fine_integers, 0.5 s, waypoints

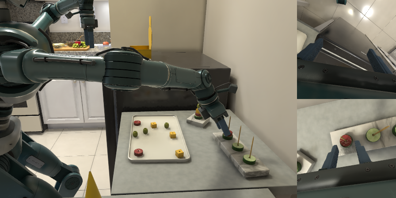R 671 -359 61, 48 -13 -87, -28 -96 0, 42. L 329 229 308, 0 0 -100, 0 100 0, 110. Base. Camera 151 -891 430, 38 86 -35, 92 -40 0
67093,-35890,6062,29439,-4171,7823,4161,32911,22920,30785,9,-31414,5,11000,0,0,0

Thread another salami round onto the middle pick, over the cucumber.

47916,-32524,8451,30591,1202,8164,4161,32913,22918,30790,8,-31417,2,11000,-24,6,-3
